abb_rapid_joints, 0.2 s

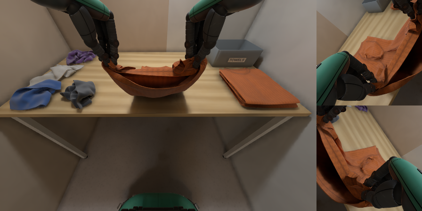R joints 103 47 -50 124 85 -96 43, 433 -84 288, 4 2 -100, 86 52 4, 0, tips 15 38 125, 22 53 127, 1 52 125, -13 49 123, -28 49 109. L joints 98 50 -42 125 85 -98 40, 431 115 291, 4 -2 -100, -87 50 -5, 0, tips 13 -43 124, 22 -53 126, 1 -53 126, -13 -47 122, -27 -49 109. Torso joints 163. Base. Head 0 34. Camera 188 0 402, 67 0 -74, 0 -100 0
T_ROB_R: MoveAbsJ [103.5,47.1,-49.5,123.8,84.8,-95.7,42.5], vmax, fine, tool0;
T_ROB_R: g_MoveTo 0.0;
T_ROB_R: Set_thumb [15.0,38.2,125.3];
T_ROB_R: Set_index [21.9,53.3,126.6];
T_ROB_R: Set_middle [1.0,52.3,125.4];
T_ROB_R: Set_ring [-13.1,49.3,122.9];
T_ROB_R: Set_little [-27.9,48.7,108.8];
T_ROB_L: MoveAbsJ [98.0,50.5,-42.3,125.2,85.3,-98.2,39.7], vmax, fine, tool0;
T_ROB_L: g_MoveTo 0.0;
T_ROB_L: Set_thumb [12.9,-43.3,124.3];
T_ROB_L: Set_index [22.0,-52.7,125.7];
T_ROB_L: Set_middle [1.4,-52.5,125.9];
T_ROB_L: Set_ring [-12.6,-47.3,121.8];
T_ROB_L: Set_little [-27.4,-49.3,109.5];
Set_torso [163.2];
Set_base [0.0,0.0,0.0];
Set_head [0.0,34.5];

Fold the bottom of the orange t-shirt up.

T_ROB_R: MoveAbsJ [102.3,47.6,-50.0,124.3,83.8,-94.8,42.3], vmax, fine, tool0;
T_ROB_R: g_MoveTo 0.2;
T_ROB_R: Set_thumb [21.9,85.1,96.7];
T_ROB_R: Set_index [17.9,24.9,111.5];
T_ROB_R: Set_middle [4.5,39.5,118.7];
T_ROB_R: Set_ring [-12.6,47.3,122.0];
T_ROB_R: Set_little [-27.8,49.5,109.7];
T_ROB_L: MoveAbsJ [96.7,50.9,-42.7,125.5,84.2,-97.2,39.2], vmax, fine, tool0;
T_ROB_L: g_MoveTo 0.4;
T_ROB_L: Set_thumb [21.1,-85.6,97.5];
T_ROB_L: Set_index [18.7,-29.0,113.4];
T_ROB_L: Set_middle [4.7,-38.9,118.6];
T_ROB_L: Set_ring [-12.5,-47.2,121.7];
